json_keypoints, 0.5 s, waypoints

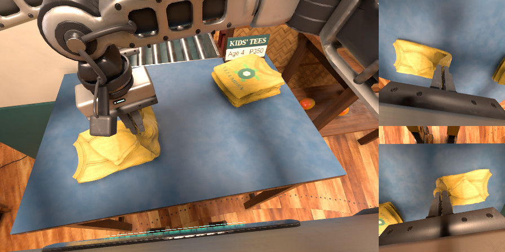R 313 87 175, 0 -4 -100, -30 95 -4, 4. L 458 128 176, 1 -2 -100, 31 -95 2, 4. Base. Head -5 57. Camera 110 -6 478, 54 -5 -84, -9 -100 0
{"right": {"points": [312.7, 91.3, 294.9, 317.0, 75.2, 175.5, 309.6, 98.4, 174.6]}, "left": {"points": [457.4, 131.0, 296.0, 461.9, 116.6, 176.3, 454.4, 139.8, 175.8]}, "base": [0.0, 0.0, 0.000], "head": [-0.088, 0.996]}

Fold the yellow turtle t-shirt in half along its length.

{"right": {"points": [318.2, 69.3, 295.0, 321.0, 55.5, 175.4, 316.2, 74.9, 174.7]}, "left": {"points": [464.7, 101.3, 296.0, 468.2, 88.1, 176.4, 463.4, 107.5, 175.8]}, "base": [0.0, 0.0, 0.073], "head": [-0.087, 0.995]}
